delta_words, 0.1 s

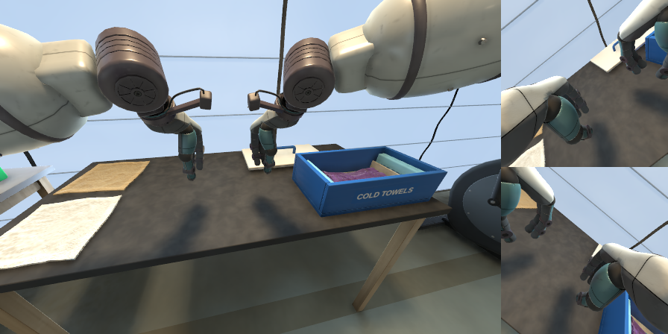R 38 220 428, 1 100 0, -35 0 94, 30, tips 21 33 153, 30 83 155, 6 83 155. L -152 218 392, 0 100 0, 5 0 -100, 30, tips 21 -33 153, 30 -83 154, 5 -83 155. Base. Head -11 29. Camera 400, 0 48 88, 100 0 0

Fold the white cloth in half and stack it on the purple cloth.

R right 0 open 1t500500500i500499500m500499500 L right 0t500500500i500500500m500500500 B503535500 E500500
